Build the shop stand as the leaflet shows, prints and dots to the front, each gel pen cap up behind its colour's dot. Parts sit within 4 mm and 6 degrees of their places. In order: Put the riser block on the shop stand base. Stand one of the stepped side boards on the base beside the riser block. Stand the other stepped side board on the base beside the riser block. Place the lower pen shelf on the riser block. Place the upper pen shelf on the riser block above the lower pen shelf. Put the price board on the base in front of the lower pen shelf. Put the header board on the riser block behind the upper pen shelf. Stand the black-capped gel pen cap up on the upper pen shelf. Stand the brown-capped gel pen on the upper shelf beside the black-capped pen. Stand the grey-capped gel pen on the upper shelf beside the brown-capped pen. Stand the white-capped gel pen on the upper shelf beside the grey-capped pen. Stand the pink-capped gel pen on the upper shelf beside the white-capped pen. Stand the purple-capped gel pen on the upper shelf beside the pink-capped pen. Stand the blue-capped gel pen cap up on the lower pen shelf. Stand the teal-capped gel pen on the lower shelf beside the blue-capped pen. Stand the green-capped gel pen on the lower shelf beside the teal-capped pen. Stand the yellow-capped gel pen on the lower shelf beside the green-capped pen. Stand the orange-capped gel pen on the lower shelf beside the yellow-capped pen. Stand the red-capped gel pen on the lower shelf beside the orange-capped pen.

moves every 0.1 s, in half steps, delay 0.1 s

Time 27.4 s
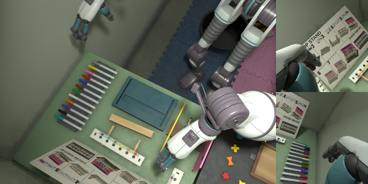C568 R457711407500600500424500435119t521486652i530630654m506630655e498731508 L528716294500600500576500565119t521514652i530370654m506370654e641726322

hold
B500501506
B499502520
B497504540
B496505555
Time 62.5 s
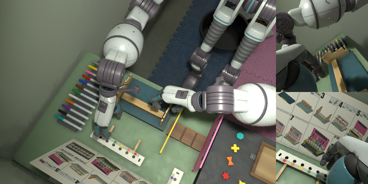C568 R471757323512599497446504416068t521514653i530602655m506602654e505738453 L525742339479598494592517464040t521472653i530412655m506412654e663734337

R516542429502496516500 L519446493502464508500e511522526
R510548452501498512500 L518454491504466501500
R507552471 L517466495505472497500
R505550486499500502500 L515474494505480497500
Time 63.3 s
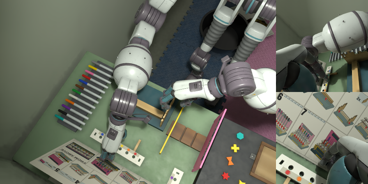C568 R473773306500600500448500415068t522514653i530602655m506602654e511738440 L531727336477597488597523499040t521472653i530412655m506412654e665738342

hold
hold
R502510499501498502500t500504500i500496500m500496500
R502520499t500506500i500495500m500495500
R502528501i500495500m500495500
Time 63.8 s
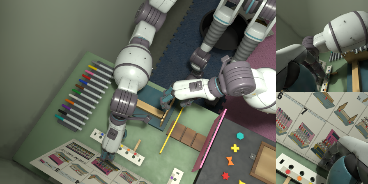C568 R473773306499600500448499415066t522514653i530601655m506601655e511738440 L531727336477597488597523499040t521472653i530412655m506412654e665738342

R500526500t500504500i500495500m500495500
R500522500t500504500i500495500m500495500
R500516500i500495500m500495500
Rt500504500i500495500m500495500
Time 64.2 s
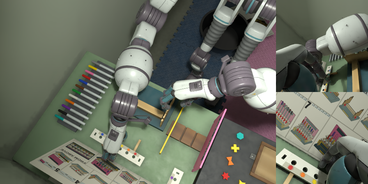C568 R473778306499600500449500414055t522520653i530595655m506595655e512739440 L531727336477597488597523499040t521472653i530412655m506412654e665738342

Rt500504500i500495500m500495500
Rt500504500i500495500m500495500
Rt500504500i500495500m500495500
Rt500504500i500495500m500495500
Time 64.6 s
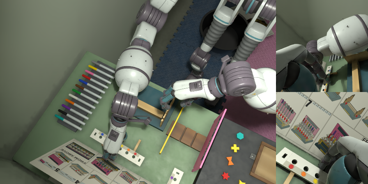C568 R473780306499600500449499414042t522525653i530588655m506588655e512739441 L531727336477597488597523499040t521472653i530412655m506412654e665738342

Rt499500500i500499500m500499500
Rt500506499i500496499m500499499
Rt501513498i500493498m500497499
Rt501517496i500490497m500495498
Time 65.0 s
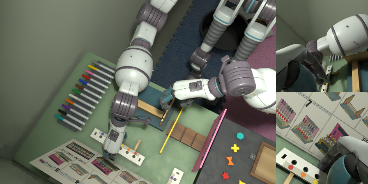C568 R473780306499600500449499414039t522526653i530585655m506586654e512739441 L531727336477597488597523499040t521472653i530412655m506412654e665738342

hold
Rt501517496i499489497m500493498
R500494500
R500480500
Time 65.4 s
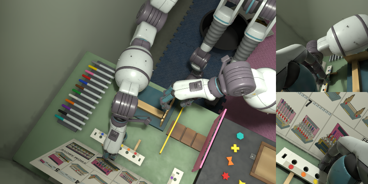C568 R473780306499600500449499414037t522528653i530585654m506585654e512739441 L531727336477597488597523499040t521472653i530412655m506412654e665738342

R501464502
R499454504
R496448518501498498500
R492442533503498495500
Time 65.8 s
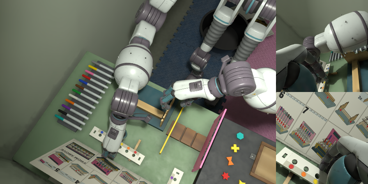C568 R474774307499600500448499414037t522528653i529585654m506585654e511739441 L531727336477597488597523499040t521472653i530412655m506412654e665738342

R487436553504496493500
R485428568506496492500
R488422578506496492500
R500422585502498493500
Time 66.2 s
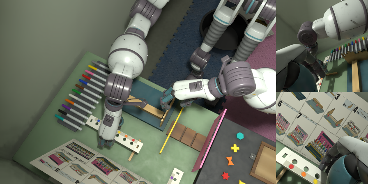C568 R471759318503600502451503413037t522528653i529585654m506585654e506737447 L531727336477597488597523499040t521472653i530412655m506412654e665738342

R518430590498500494500
R541440593494504500500
R563452589489508505500
R581466586484512508500
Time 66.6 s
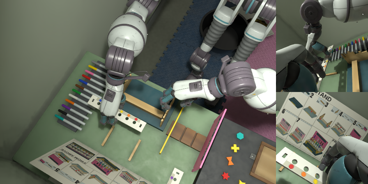C568 R475746333505600499450502413037t522528653i529585654m506585654e503738460 L531727336477597488597523499040t521472653i530412655m506412654e665738342

R590478582482512511500
R595488578482510511500
R589502571488506509500
R580520561496500507500
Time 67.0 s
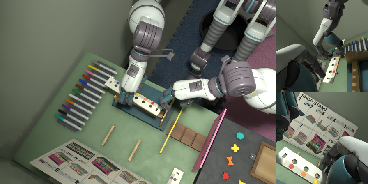C568 R494741351496599485443485419037t522528653i529585654m506585654e513746479 L531727336477597488597523499040t521472653i530412655m506412654e665738342

R564536545503492505500
R548550531509486502500
R530554521513486501500
R518552514510490499500
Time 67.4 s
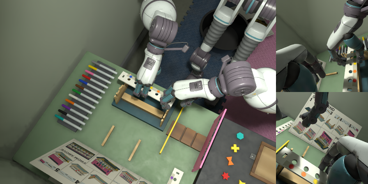C568 R506748360493599487449485415037t522528653i529585654m506585654e520748492 L531727337477597488597523499040t521472653i530412655m506412654e665738342

R510544508506494498500
R507542504
R504530501e504498514
R502516499
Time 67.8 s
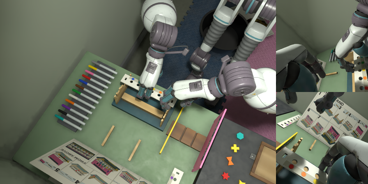C568 R508756361494599490452489413037t522528653i529585654m506585654e521748497 L531727336477597488597523499040t521472653i530412655m506412654e665738342

hold
hold
hold
R501506502
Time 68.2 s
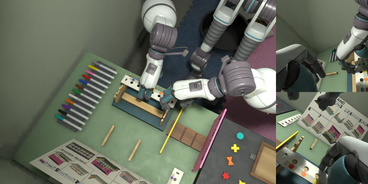C568 R508759361494599490452489413037t522528653i529585654m506585654e521748498 L531727336477597488597523499040t521472653i530412655m506412654e665738342

R501512504502500501500
R501514504
R498510501
R496506501
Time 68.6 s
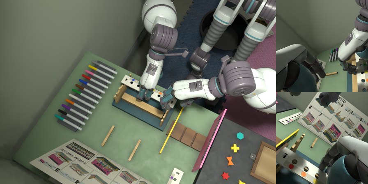C568 R508761362493599491452489413037t522528653i529585654m506585654e522748498 L531727336477597488597523499040t521472653i530412655m506412654e665738342

R493502504
R491502506
R491502505
R496504499
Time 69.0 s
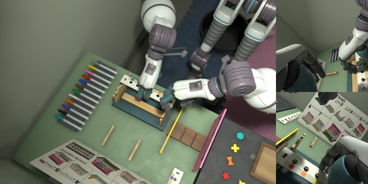C568 R507761363493599491452489413037t522528653i529585654m506585654e521748499 L531727336477597488597523499040t521472653i530412655m506412654e665738342

R498502494
R502502491t500517497i500489498
R504504491
R505502495504500499500
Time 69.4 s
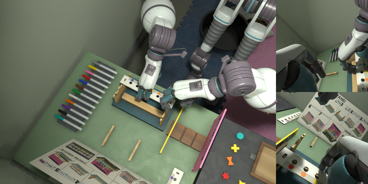C568 R507761362493599491452489413037t522527653i529584654m506585654e521748499 L531727337477597488597523499040t521472653i530412655m506412654e665738342

R504500499505500497500
hold
hold
hold
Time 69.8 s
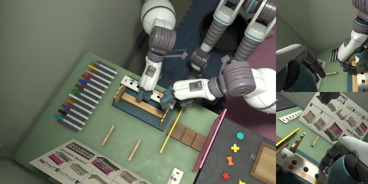C568 R507762361495600494452492413037t521527653i529584655m506585654e521748496 L531727336477597488597523499040t521472653i530412655m506412654e665738342

R500492500
R502484501498498501500
R502484501496498499500
R503490503496500499500
R501494502496500499500
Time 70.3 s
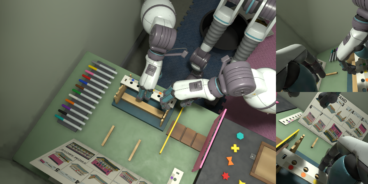C568 R508759361495600492453491412037t521527653i529584655m506585654e521748497 L531727336477597488597523499040t521472653i530412655m506412654e665738342

hold
R500500500
hold
hold
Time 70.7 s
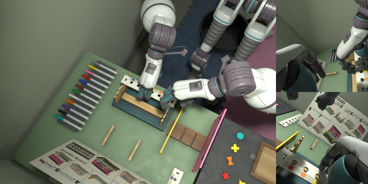C568 R508759361495599491453489413037t521527653i529584655m506585654e521748498 L531727336477597488597523499040t521472653i530412655m506412654e665738342

hold
R500506500500502500500
R500510500
R502512499500502500500
R500508500
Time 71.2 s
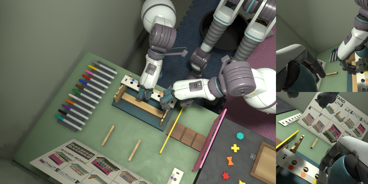C568 R508760362495599491452489413037t521527653i529584655m506585654e522748498 L531727336477597488597523499040t521472653i530412655m506412654e665738342

R495506503
R489504507
R487504507
R489504505
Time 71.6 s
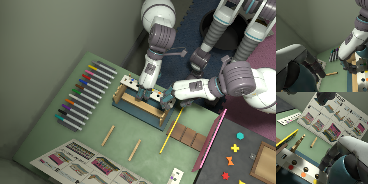C568 R507761362495599490451489413037t521527653i530584655m506585654e522748499 L531727337477597488597523499040t521472653i530412655m506412654e665738342

hold
hold
R497504497
R500504494
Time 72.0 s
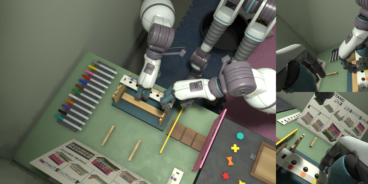C568 R506761363495599490452489413037t522527653i530584655m506585654e522748500 L531727336477597488597523499040t521472653i530412655m506412654e665738342

R503504489 L498500501
R505504488
R504502493504500499500
R504500499505500497500
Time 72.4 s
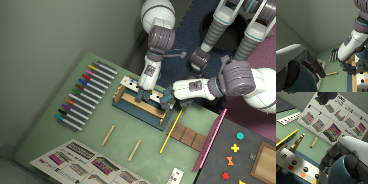C568 R507762361495599491451490413037t521527653i530584655m506584654e522748498 L531727337477597488597523499040t521472653i530412655m506412654e665738342

R502500501505500497500
hold
hold
hold
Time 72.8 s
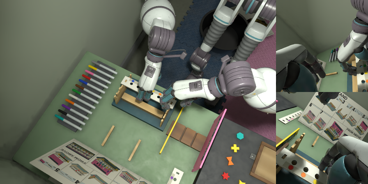C568 R507762361497600494451493413037t521527653i530584655m506584654e521748496 L531727337477597488597523499040t521472653i530412655m506412654e665738342

R500500500502500499500
R498502501506500498500
R498506499510500497500
R497508497509500495500
R499510498
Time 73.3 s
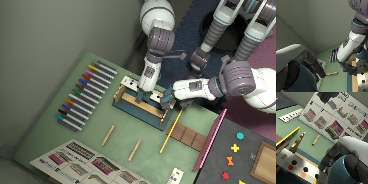C568 R507762361498600497451496413037t521527653i530584655m506584654e521748494 L531727337477597488597523499040t521472653i530412655m506412654e665738342

R500510500
hold
hold
hold
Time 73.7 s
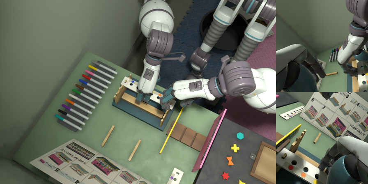C568 R507764361499600499451499413037t521527653i530584655m506584654e520748493 L531727337477597488597523499040t521472653i530412655m506412654e665738342

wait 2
Rt500509498i500495499m500497499
Rt500499500i500499500m500499500
Ri500501500m500501500
hold
Rt500500499i500501500m500501500
Rt500499500i500501500m500501500
Rt500495500i500505500m500506500
R500498500t500492500i500510500m500509500
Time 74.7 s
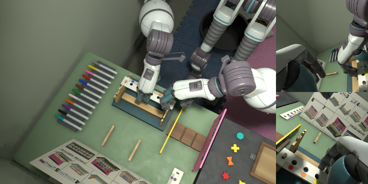C568 R507764361499600499451499413041t521524653i530586655m505586654e520748493 L531727337477597488597523499040t521472653i530412655m506412654e665738342

R500488500t500495500m500508500
R500474500t500499500
R499460498
R499456498502500499500
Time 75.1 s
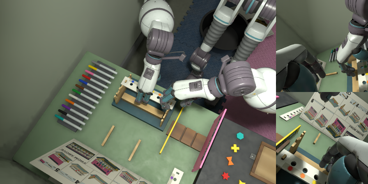C568 R507762361499600499451499413057t521518653i530596655m505595654e520748492 L531727337477597488597523499040t521472653i530412655m506412654e665738342

R500464500
R500478500
R500490500
hold
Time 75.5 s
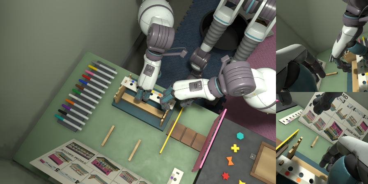C568 R507755361500600500451500413056t521519653i530596655m505596654e518747489 L531727336477597488597523499040t521472653i530412655m506412654e665738342

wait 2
Rt500499500i500502500
Rt500492502i498510502m501489496
Rt500481501i495519501m501469476
Rt500474499i493526498m502462452
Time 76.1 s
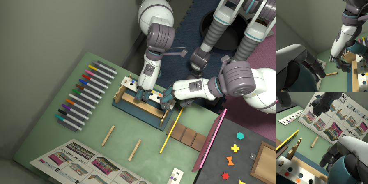C568 R507754361500600500451500413060t521517654i529600656m506593653e517747489 L531727337477597488597523499040t521472653i530412655m506412654e665738342

Rt500476497i494520497m502476454
Ri497513497m502492469
hold
Rm500499493
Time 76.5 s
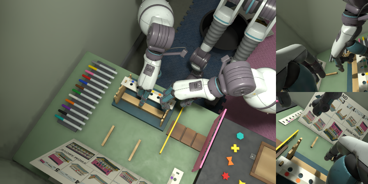C568 R507754361500600500451500413084t521487652i522628653m508556600e517747489 L531727337477597488597523499040t521472653i530412655m506412654e665738342

hold
Re481490507
Re454472512
Re434458516
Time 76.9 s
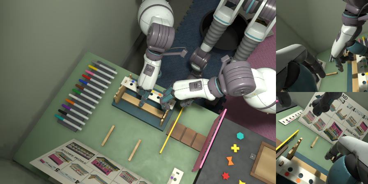C568 R507754361500600500451500413086t521486652i522630653m508555593e516747489 L531727337477597488597523499040t521472653i530412655m506412654e665738342

Re431454514
Re433452514
Re435450511
Re436448509
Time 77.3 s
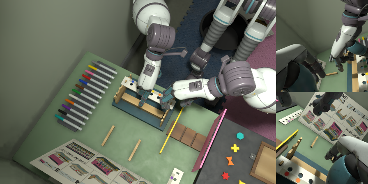C568 R507754361499600500451500413086t521486652i522630653m508555593e503738492 L531727337477597488597523499040t521472653i530412655m506412654e665738342

R501500502e440448508
Re443448505
Re447446502
Re449446501
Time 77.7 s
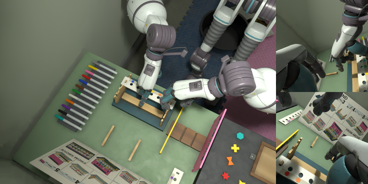C568 R507754361499600500451499413086t521486652i522630653m508555593e491728493 L531727337477597488597523499040t521472653i530412655m506412654e665738342

R500500500e450446499
Re454448498
R498500499
L496504501
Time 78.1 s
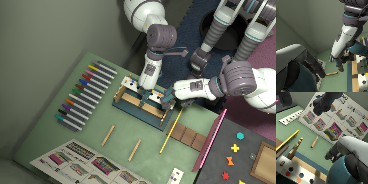C568 R508754361499600500451499413086t521486652i522630653m508555593e485721493 L531726337477597488597523499040t521472653i530412655m506412654e665738342

hold
hold
hold
hold
Re519520501
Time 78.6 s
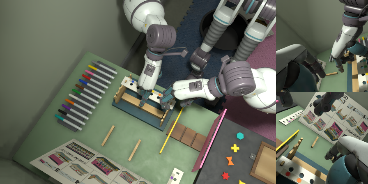C568 R508754361499600500451499413086t521486652i522630653m508555593e485721493 L531727337477597488597523499040t521472653i530412655m506412654e665738342

Re540542502
R502500499e556558500
Re562560498
Re567558495
